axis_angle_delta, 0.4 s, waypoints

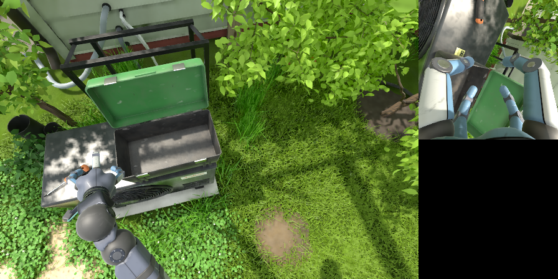R 326 378 784, 49 56 -67, 80 3 60, 75, tips 0 -46 147, 46 0 147, 0 46 147, -45 0 146. Base. Camera 255 10 1397, 36 6 -93, 17 -99 0

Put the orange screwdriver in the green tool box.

position: -6.4 2.2 -14.1; rotation: -0.45 0.86 -0.24 24.1; gripper: 7.5; thumb: 0.0 0.0 0.0; index: 0.1 0.0 0.0; middle: 0.0 0.0 0.0; ring: 0.0 0.0 0.0
base: 0.0 0.0 0.0
